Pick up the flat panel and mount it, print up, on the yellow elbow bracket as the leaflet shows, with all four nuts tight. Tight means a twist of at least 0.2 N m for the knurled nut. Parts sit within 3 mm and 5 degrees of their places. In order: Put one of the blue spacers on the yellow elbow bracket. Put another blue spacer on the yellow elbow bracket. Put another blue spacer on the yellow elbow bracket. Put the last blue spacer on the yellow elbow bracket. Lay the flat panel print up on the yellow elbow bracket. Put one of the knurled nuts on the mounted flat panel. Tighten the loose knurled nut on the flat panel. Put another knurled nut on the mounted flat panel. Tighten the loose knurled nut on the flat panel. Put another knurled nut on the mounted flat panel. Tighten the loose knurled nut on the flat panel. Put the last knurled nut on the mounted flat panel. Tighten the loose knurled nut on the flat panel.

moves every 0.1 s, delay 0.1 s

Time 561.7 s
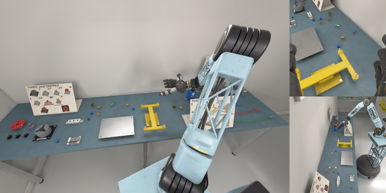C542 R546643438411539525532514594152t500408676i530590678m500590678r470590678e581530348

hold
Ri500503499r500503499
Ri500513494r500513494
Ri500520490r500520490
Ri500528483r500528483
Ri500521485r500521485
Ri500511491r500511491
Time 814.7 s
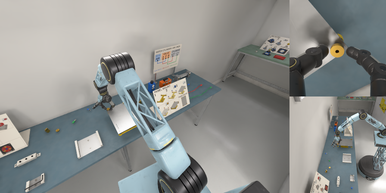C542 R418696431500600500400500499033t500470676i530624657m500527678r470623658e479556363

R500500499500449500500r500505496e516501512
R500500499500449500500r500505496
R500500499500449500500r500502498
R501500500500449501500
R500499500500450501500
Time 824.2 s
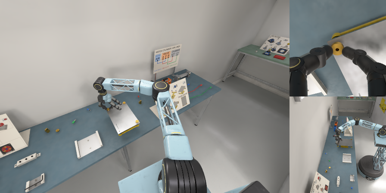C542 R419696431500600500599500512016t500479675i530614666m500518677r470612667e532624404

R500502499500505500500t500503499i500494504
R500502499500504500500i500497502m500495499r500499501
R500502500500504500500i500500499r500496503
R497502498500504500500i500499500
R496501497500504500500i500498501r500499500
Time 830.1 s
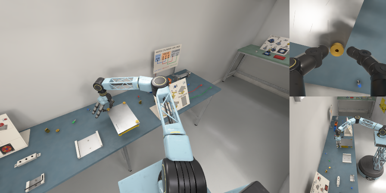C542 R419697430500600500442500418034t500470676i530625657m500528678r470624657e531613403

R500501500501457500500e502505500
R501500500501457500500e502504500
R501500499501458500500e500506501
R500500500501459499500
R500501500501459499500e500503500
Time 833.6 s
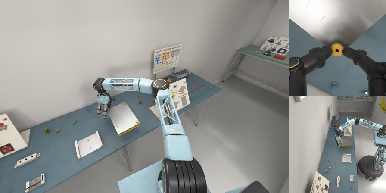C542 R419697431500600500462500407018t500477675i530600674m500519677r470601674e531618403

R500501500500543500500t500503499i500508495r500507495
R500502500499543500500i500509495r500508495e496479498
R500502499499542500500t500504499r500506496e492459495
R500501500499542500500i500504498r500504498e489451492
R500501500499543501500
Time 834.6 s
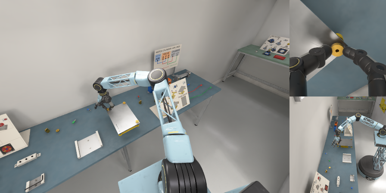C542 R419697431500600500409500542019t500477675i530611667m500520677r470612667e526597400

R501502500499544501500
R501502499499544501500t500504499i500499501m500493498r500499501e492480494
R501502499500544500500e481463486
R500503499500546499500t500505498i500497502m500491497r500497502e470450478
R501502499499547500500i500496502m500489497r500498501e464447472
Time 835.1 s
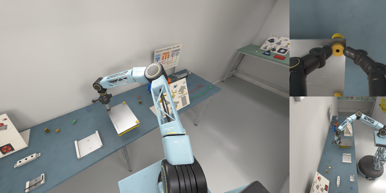C542 R419697431500600500468500595019t500478675i530610668m500520677r470611668e518582394

R502502500499547500500t500506498i500495503m500488496r500498501e467457474
R502502500500547500500i500495503m500487496r500496502
R502502499500547500500t500507498i500495503m500486496r500495503
R502503499500547500500t500508498i500495503r500494503e487489490
R502503499500547500500i500496502m500485495r500494503
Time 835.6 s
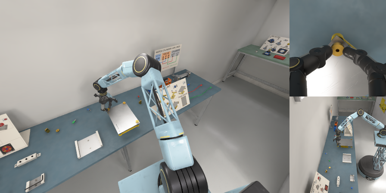C542 R419697431500600500550500586018t500478675i530603672m500519677r470605671e506567384

R502503499499548500500t500509497i500496502m500486495r500494503
R502503498499548500500e485490489
R502503498499548499500i500496502r500495502
R502503498500549499500t500509497i500496502r500496502e483492488
R501503498500549499500m500488496r500497502
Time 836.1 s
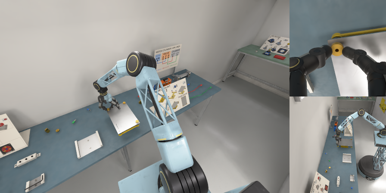C542 R419696431499600500599500517018t500477675i530597675m500518677r470597675e499561378

R502503498500543499500t500508497m500489496
R501503499500535499500
R502504499500531499500e489497493
R502504498499529499500i500501500r500501499e481495487
R502505498499525499500e467492476
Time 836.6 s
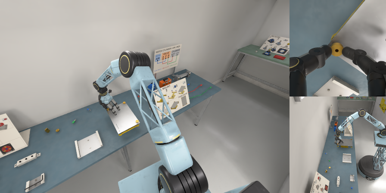C542 R419696431500600501590501457018t500477675i530596676m500518677r470596676e493558374

R502504498500522499500i500502499m500491497r500503498e458492469
R502504499500520499500i500502499e456495467
R503505499499520499500r500503499e455500467
R503505499499520499500i500502499e455504467
R503505499500520498500e456508466
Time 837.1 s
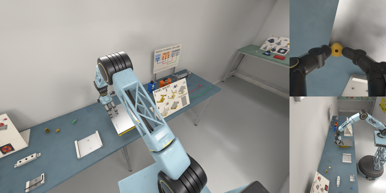C542 R419696431499600500564501423018t500476675i530599675m500518677r470600674e470555356

R504505500500519498500e455513466
R504505500500519498500e454519465
R504504500500515499500e462519471
R504504500500508499500e478513484
hold
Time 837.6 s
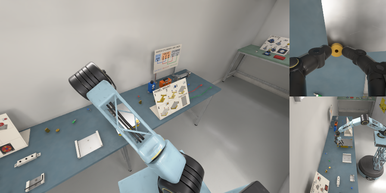C542 R419696431499600500541501409018t500477675i530600674m500518677r470600674e454560343

hold
hold
Rt500505499m500495499
R504505500500496499500t500501500m500499500e494505497
R504504500500488499500t500499500m500501500e493506497
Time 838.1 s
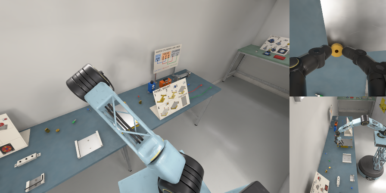C542 R419696431499600501541501409019t500476675i530600674m500519677r470600674e451562340

R503504500499478499500e499503501
R503504500499466500500t500499500
R502503499499456500500t500499500m500501500
R501501498500451500500t500497500m500503500
R499501498500449500500
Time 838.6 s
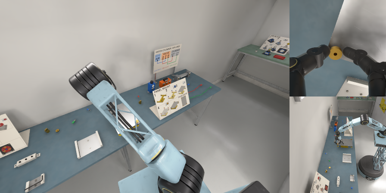C542 R420697431500600501586500449025t500472676i530600674m500521677r470600674e455560344

R499501498499448500500t500499499
R500501499499447499500
R501501499500448500500
R500500500500449500500
R500499500499449500500t500502500
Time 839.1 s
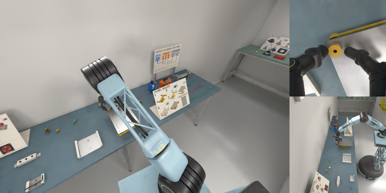C542 R420697431500600501595500530029t500470675i530600674m500523677r470600674e462557350

R500500500499449500500
R500500500500449501500
R499500500500449501500i500508495m500502500r500508495
R499499500500450500500t500500501i500516490m500503501r500516490
R499500500499450500500i500516490r500516490
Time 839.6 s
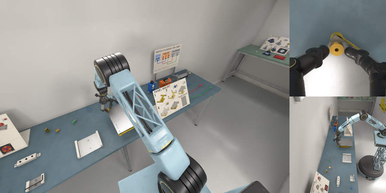C542 R419697431500600501525499597029t500472675i530607670m500524677r470607670e473555359

R499500500499449500500t500499501i500513491m500503501r500513491
R500500500500449500500i500510493m500502500r500509493
R500500499500450500500i500507494r500507494
R499499499500450501500i500505496r500505496
R500500500499450501500r500503497
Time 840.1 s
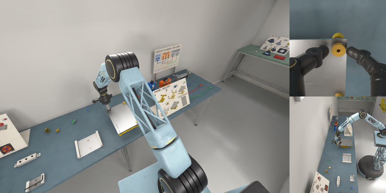C542 R419697431500600501438500578032t500471676i530623658m500527678r470623658e483556366

R500500500499450500500
R500500499500449500500
R499499499500449500500
R500499500500450500500r500503497
R500500500500451500500i500500499r500503497
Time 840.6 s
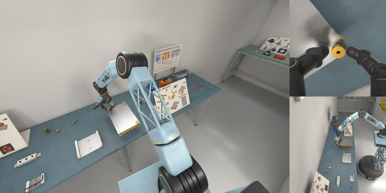C542 R419697431500600500400500498032t500471676i530624657m500527678r470619662e492559373

R500501499500451500500r500503497e520508515
R500500499500451500500i500501498r500503497
R501499500500452501500i500503497r500503497
R500500500500452500500i500503497
R500500500500452500500
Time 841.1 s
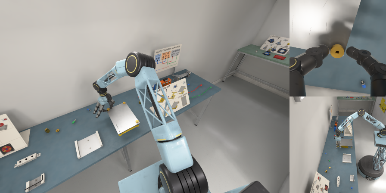C542 R419697431500600500438500421032t500471676i530620661m500527678r470616665e501563380

R500500500500452500500i500503497
R501500500500452500500i500503497r500506495
R500500499500453501500i500503497
R500500500500454501500i500503497
R501500500500454500500i500504497r500505496
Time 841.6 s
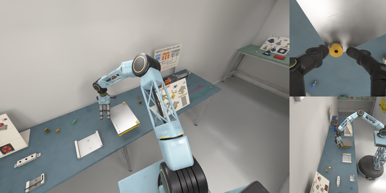C542 R419697430500600500511500401032t500471676i530617664m500527678r470618663e507568385

R500499500500454500500r500505496e515515511
R500500500500454500500r500505496e518519513
R501501501501455500500i500505496r500504496
R501500501501459500500i500505496e513515510
R500499499500473500500
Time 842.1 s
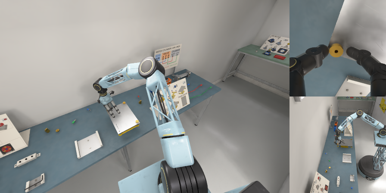C542 R419697431500600500581500441032t500471676i530622660m500527678r470623658e514575390

R500500500500488501500
R500500500500495501500i500502498
R500499499500496500500
R500500499500496499500e503509504
R499501499500496500500e509518509
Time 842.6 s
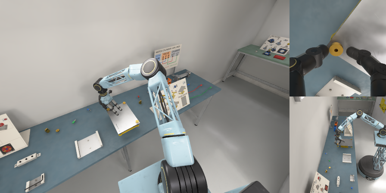C542 R420697430500600500592500461032t500471676i530623659m500527678r470624657e518579393

R500502499499496500500e513524511
R500500500500496500500i500503497e514525511
R499500500500495500500e514531512
R497502496500494500500e516542514
R497503495500494500500e516554515
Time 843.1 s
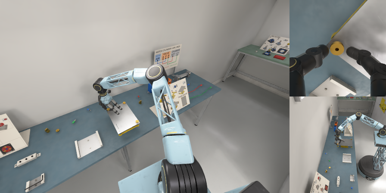C542 R419698430501600500595499469032t500471676i530622659m500527678r470625657e525595399

R498501499500496500500e517561513
R503497505501498501500e518560510
R504497507e513542505
Re504519502
hold
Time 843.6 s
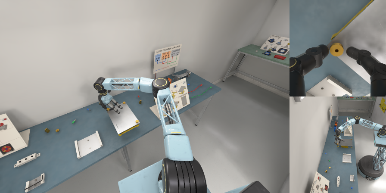C542 R420696431499600500596501473032t500471676i530622659m500527678r470625657e532616403

hold
R501501500
hold
Rt500503500i500502498m500497500
Rt500505500m500495500
R500500499500501500500t500505500
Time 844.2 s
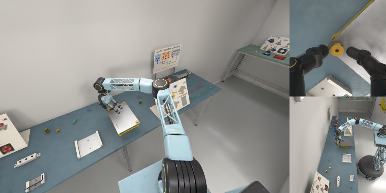C542 R420697431500600500596500473030t500472676i530622660m500526678r470625657e532618404

R500500499500502500500t500505500i500503497m500495500
R500500500500503500500t500502499i500503497m500497499r500499501
R500500500500505500500t500506498i500500499m500492497r500495505
R500500500500510500500t500510496i500496503m500486494r500493506
R500500499500519500500t500511496i500494505m500485494r500493506e500500500
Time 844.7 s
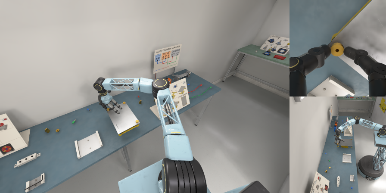C542 R419697431500600500594500467022t500476676i530619662m500521677r470622659e532617403

R500500499499528500500t500511496i500494504m500484494r500492506
R500500500499535500500i500496503r500492506e498489499
R500501499499540500500t500507498m500492498r500492506e494466496
R500501499500542500500t500504499i500498501m500497500r500493504e489451493
R501501499500543500500i500503497r500498501e490456492
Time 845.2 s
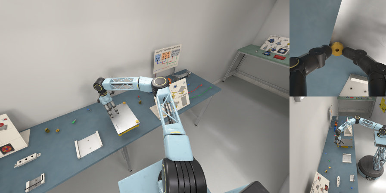C542 R419697430500600500561500420018t500477675i530611668m500519677r470611668e529606402

R501501500499543500500
R501501500499542500500i500502499e495489497
R500501499499542500500i500499501r500502498
R500501499499543500500i500498501r500502498e497493498
R500501500499544500500i500502498
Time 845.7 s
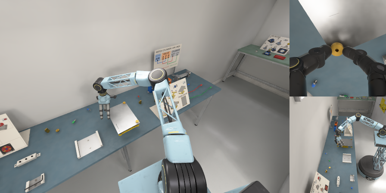C542 R419697430500600500496500400019t500477675i530613667m500519677r470609669e527597400

R500502499499544500500i500501499r500502499
R500502499499544500500e487471490
R500503498499545500500e476455482
R500502498499546500500e468448476
R501502499499546500500e464452473
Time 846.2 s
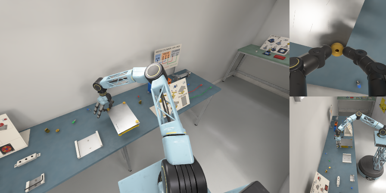C542 R419697431500600500425500434019t500477675i530612667m500519677r470612667e520585395

R501502500500546500500t500505499i500498501m500495499r500498501
R501502500500546500500t500506499i500496502m500493498r500497502
R501502500499547500500t500506498i500495503m500491497r500496503
R501503500499548500500t500507498i500496503m500490497r500495503
R501503499499548500500t500507498i500495503m500488496r500494503
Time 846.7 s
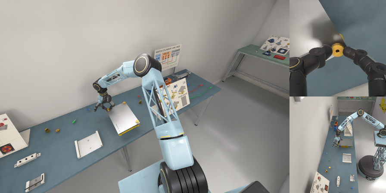C542 R419697431500600500402500520019t500478675i530608669m500520677r470609669e506567384

R501503499499548500500t500508498i500495503m500487496r500495503
R501503500500548499500t500508497i500494503m500485495r500495503e485492490
R501503500500548499500t500509497i500494503m500484494r500495503
R502503500499548500500i500494503r500494503
R502503500499548500500
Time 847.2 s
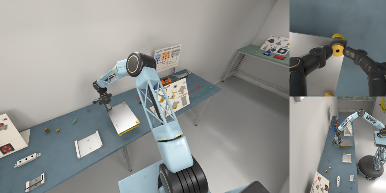C542 R419697431500600500445500584018t500478675i530601673m500520677r470601673e500563380

R502504499500549499500i500496502r500496502
R502504499500550499500
R503503499500550500500e484494488
R503504499500550500500
R503504499500550499500
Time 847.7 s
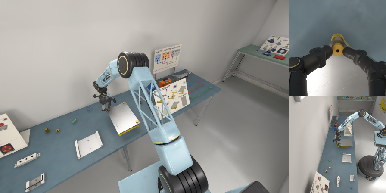C542 R419697431499600500539500592017t500478675i530596676m500519677r470596676e490557371

R503504499499550499500
R503504499499550499500e483498488
R504504499500551499500e483498488
R503504498500551499500m500488496r500499500
R503505498500552499500t500506499i500502499m500495499r500502499
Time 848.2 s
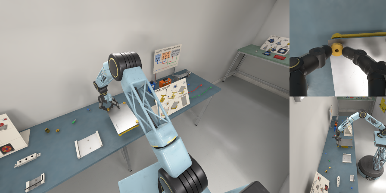C542 R419697431499600500594500534017t500477675i530596676m500518676r470596676e482556365

R503505498500552499500t500504499i500507496m500498500r500508496
R503505498500551499500i500511494r500511494
R502505499499542499500t500506498i500511494r500511494
R502504499499530499500i500509495r500508495e489503493
R503505499500522499500e493503496
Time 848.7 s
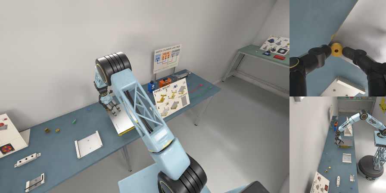C542 R419697431499600500586501449019t500476676i530605671m500518677r470605671e473555358

R503504499500520499500
R503505499499520499500e487504492
R503506499499520499500m500496499e474507482
R504505499499520499500e462512473
R504505499500519499500t500507498i500498501m500494498r500499501e456517467
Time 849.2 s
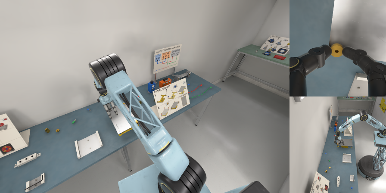C542 R419697431499600500560501420019t500476675i530610668m500519677r470610668e466556353

R503505499500517499500t500508498i500497502m500493498r500497502e460519470
R503504499500510499500t500509498i500496503m500492498r500496503e475514482
Ri500495503m500490497r500495503
Rt500510497i500495503m500489496r500495503
Ri500495503m500487496r500495503
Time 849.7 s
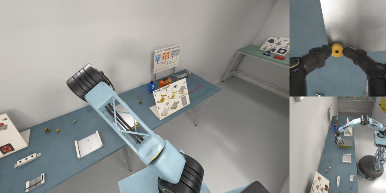C542 R419696431499600501539501408018t500477675i530606671m500519677r470606671e452561341

Rt500507498i500498501m500492497r500497501
R504505499499498499500t500502500i500501499m500498500r500502499e496505499
R504505499499495499500t500499500i500503498m500501500e493507497
R503505499500486499500e495505498
R502504499500476499500t500499500m500501500e501501503
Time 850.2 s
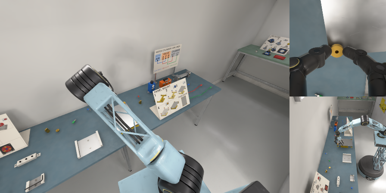C542 R419697431499600500544501410021t500475676i530604671m500520677r470605671e451562340

R502503499499464499500m500501500
R501502499499455500500t500497500m500504500
R500501499499450500500t500497499
R500501498500448500500
R499500498500448500500t500499499
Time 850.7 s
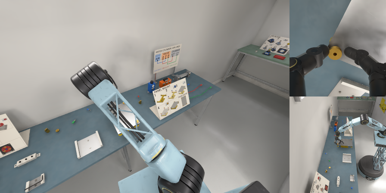C542 R420697431500600500592500461030t500470676i530605671m500524677r470605671e457559346

R500500498499448500500t500501499
R500500500499448500500
R500500501500449500500
R500500500500450501500t500502500
R500499499500450501500
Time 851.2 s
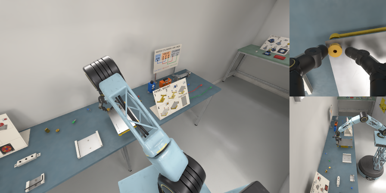C542 R420698431501600500586499551031t500470675i530605671m500524677r470605671e466556353

R500500500499449500500i500507496m500501500r500506496
R499500500500449500500i500512492m500502500r500513491
R499500500500450500500t500500501i500514490r500515489
R499499500500450500500i500512491r500512491
R500500500499449500500i500508494r500508494
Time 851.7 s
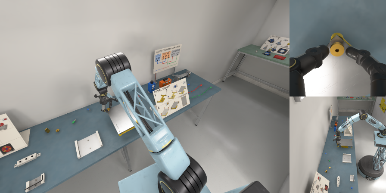C542 R419698431500600501521499598031t500471675i530615664m500526678r470616664e474555359

R500500500499449500500i500505496m500501500
R500500500499450500500r500502498
R499499499500450501500
R499500499500450501500i500501499
R500500499500450500500
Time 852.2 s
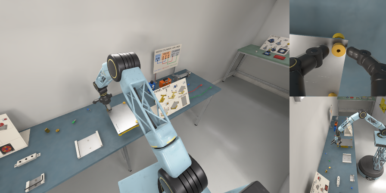C542 R419698431500600500428500570032t500471676i530623658m500527678r470624657e485557368

R500500500500450500500i500502498
R499500500500449500500
R500499500500449500500
R500500499500451500500
R500500499500452500500e520509516
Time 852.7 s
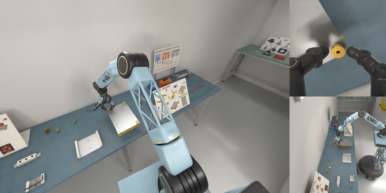C542 R419697431500600500401500485032t500471676i530623659m500527678r470625657e494560375

R500500499500452500500
R501499501500452500500
R500500499500452500500
R500500500500451500500
R500500500500451500500
